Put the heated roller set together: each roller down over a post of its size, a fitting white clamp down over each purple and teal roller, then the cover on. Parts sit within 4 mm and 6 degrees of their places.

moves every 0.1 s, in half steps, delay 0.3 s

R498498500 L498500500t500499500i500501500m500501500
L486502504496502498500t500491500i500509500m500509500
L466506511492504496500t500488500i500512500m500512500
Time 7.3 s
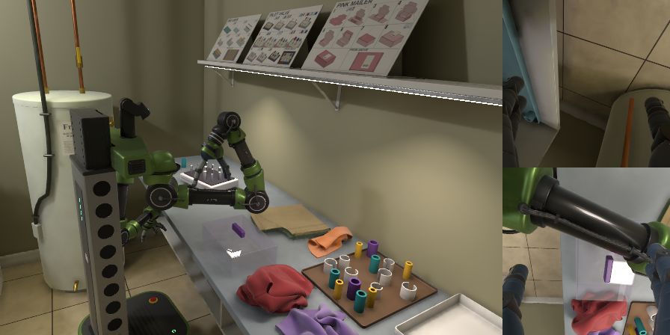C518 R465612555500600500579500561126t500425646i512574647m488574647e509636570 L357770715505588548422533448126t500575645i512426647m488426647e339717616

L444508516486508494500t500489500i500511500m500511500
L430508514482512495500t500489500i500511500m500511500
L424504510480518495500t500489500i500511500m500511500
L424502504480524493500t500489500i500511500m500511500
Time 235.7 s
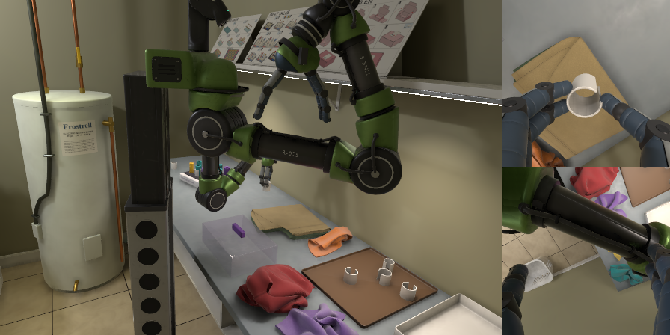C518 R521525431500600500599500515126t500425646i512574647m488574647e566549423 L522638625500600499532501595029t500523645i512477646m488477647e463635565

L435494602500452502500
L437496600500450502500
L443496588502450502500
L450496578502450502500
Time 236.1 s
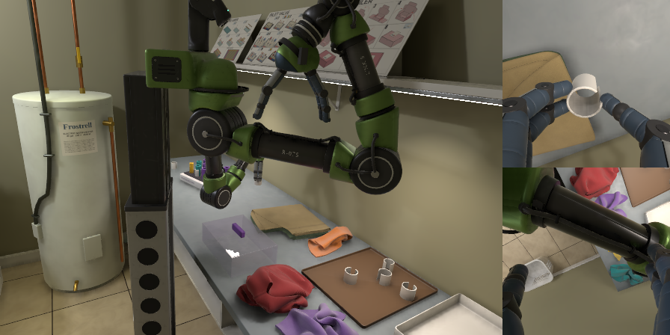C518 R521525431500600500599500515126t500425646i512574647m488574647e566549423 L511637641501600499503501600029t500523645i512477646m488477647e467634570

L454496569502452502500
L456496569502452500500
L454498569502452500500
L452498571502450500500
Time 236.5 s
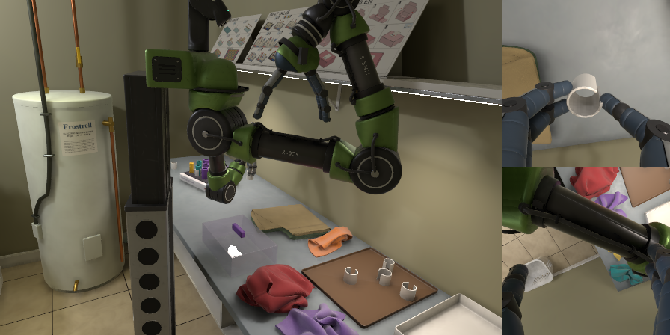C518 R521525431500600500599500515126t500425646i512574647m488574647e566549422 L502636656500600499474501597029t500523645i512477646m488477647e471633579

L452496573500452502500
L452496575500452502500
L450496576500452502500
L448496578502450500500
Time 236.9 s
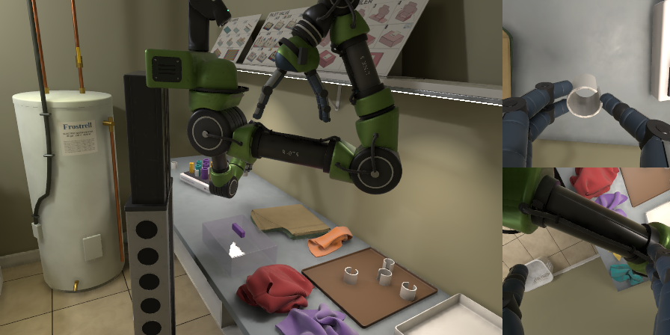C518 R521525431500600500599500515126t500425646i512574647m488574647e566549422 L494636668501600500447500585029t500523645i512477646m488477647e474631588

L448496578502452500500
L448496580502452500500
L448496580500452502500
L448494580500452502500
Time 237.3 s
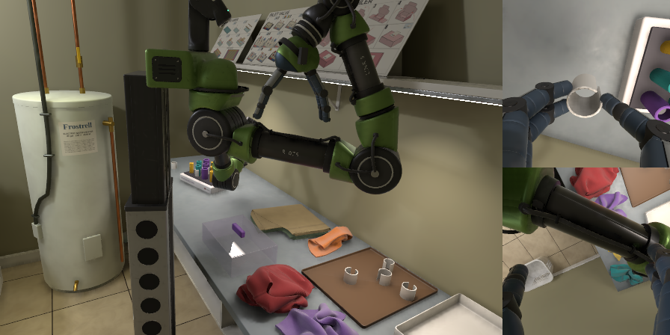C518 R521525431500600500599500515126t500425646i512574647m488574647e566549422 L486636682500600500425500566029t500523645i512477646m488477647e475627600

L448496578500452500500
L448496576502452500500
L450498574502452500500
L452498569502452502500
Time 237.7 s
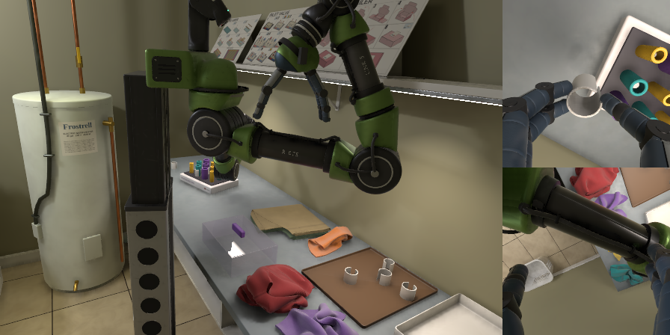C518 R521525431500600500599500515126t500425646i512574647m488574647e566549422 L477635695500600499409500542029t500523645i512477646m488477647e475620613

L456502565500452500500
L456504563502454500500
L450510574502464500500
L444516582502478500500
